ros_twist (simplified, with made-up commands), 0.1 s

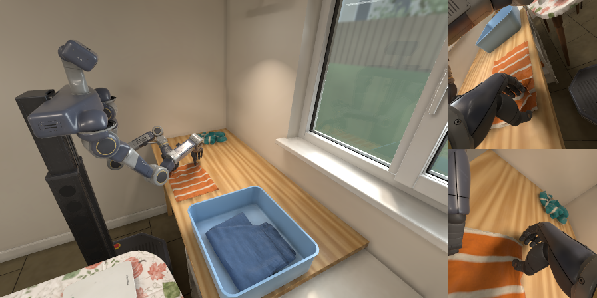R 524 128 836, 1 3 -100, 28 96 3, 45, tips 15 17 124, 21 77 125, 4 77 125, -13 77 121, -28 80 109. L 350 117 835, 1 -2 -100, -28 96 -2, 45, tips 15 -17 124, 21 -77 125, 4 -77 125, -13 -77 121, -27 -79 109. Base. Camera 208 -1024 1542, 37 81 -46, 91 -42 0

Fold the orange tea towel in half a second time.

right_twist: {linear: {x: 0.002, y: 0.000, z: 0.032}, angular: {x: -0.10, y: 0.06, z: 0.01}}
right_gripper: {position: 0.046}
right_thumb: {thumb_x: 0.000, thumb_y: 0.000, thumb_z: 0.000}
right_index: {index_x: 0.000, index_y: 0.000, index_z: 0.000}
right_middle: {middle_x: 0.000, middle_y: 0.000, middle_z: 0.000}
right_ring: {ring_x: 0.000, ring_y: 0.000, ring_z: 0.000}
right_little: {little_x: 0.000, little_y: 0.000, little_z: 0.000}
left_twist: {linear: {x: -0.004, y: 0.013, z: 0.034}, angular: {x: 0.00, y: 0.00, z: 0.00}}
left_gripper: {position: 0.046}
left_thumb: {thumb_x: 0.000, thumb_y: 0.000, thumb_z: 0.000}
left_index: {index_x: 0.000, index_y: 0.000, index_z: 0.000}
left_middle: {middle_x: 0.000, middle_y: 0.000, middle_z: 0.000}
left_ring: {ring_x: 0.000, ring_y: 0.000, ring_z: 0.000}
left_little: {little_x: 0.000, little_y: 0.000, little_z: 0.000}
cmd_vel: {linear: {x: 0.000, y: 0.000}, angular: {z: 0.00}}
